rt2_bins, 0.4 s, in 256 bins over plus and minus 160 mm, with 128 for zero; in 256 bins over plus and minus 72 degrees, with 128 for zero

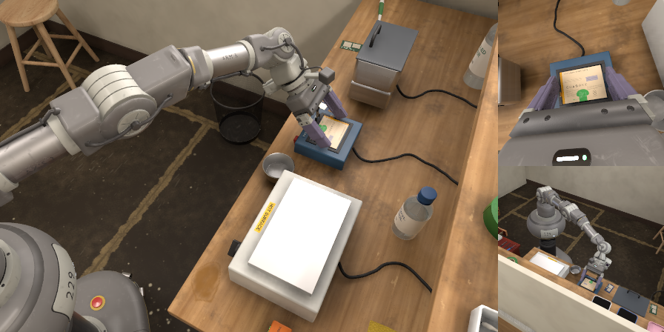R 793 127 61, 49 -50 -72, -73 -69 -2, 88. Camera 450 -373 715, 16 56 -81, 96 -30 -1

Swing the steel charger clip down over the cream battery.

0 126 132 147 133 124 123 125
